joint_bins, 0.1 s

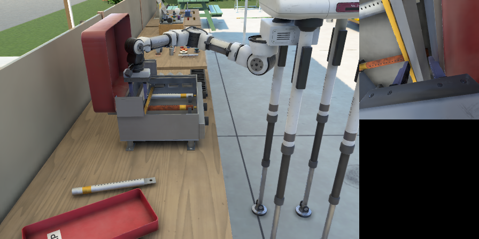R joints 33 103 -88 86 -77 92 -37, 796 106 147, 1 0 -100, 100 1 1, 49. Torso joints 583. Base. Camera 545 1379 674, 5 -89 -45, -100 -4 -3

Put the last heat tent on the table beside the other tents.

128 127 127 128 127 127 128 113 128 128 128 128
